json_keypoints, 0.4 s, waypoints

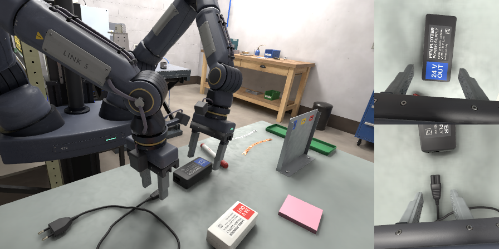R 493 62 32, -3 11 -99, 97 25 0, 46. L 460 228 38, 7 -25 -97, -97 -25 0, 76. Camera 848 -125 359, -74 55 -39, 57 82 7
{"right": {"points": [496.3, 49.6, 150.9, 460.7, 54.2, 31.7, 524.5, 70.7, 31.6]}, "left": {"points": [451.6, 258.1, 154.4, 413.3, 216.5, 38.2, 506.0, 240.2, 38.6]}}

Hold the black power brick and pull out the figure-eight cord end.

{"right": {"points": [498.5, 42.3, 218.0, 463.1, 47.0, 98.8, 526.9, 63.5, 98.7]}, "left": {"points": [446.9, 275.3, 219.2, 408.5, 233.8, 103.0, 501.3, 257.5, 103.4]}}
